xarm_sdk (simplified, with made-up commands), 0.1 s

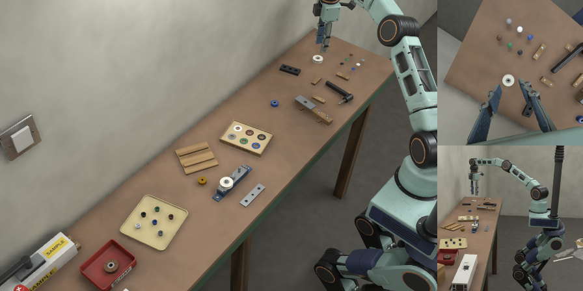R 618 -312 87, 0 0 -100, -79 61 0, 48. Base. Camera -171 1079 1186, 47 -49 -73, -72 -69 0
arm.set_servo_cartesian([617.8, -312.3, 87.0, 179.8, -0.2, -127.7])
arm.set_gripper_position(294)
base.move(0.0, 0.0, 0.0)

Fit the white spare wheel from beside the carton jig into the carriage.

arm.set_servo_cartesian([618.4, -315.7, 68.5, 180.3, -0.4, -127.6])
base.move(0.0, 0.2, 0.0)
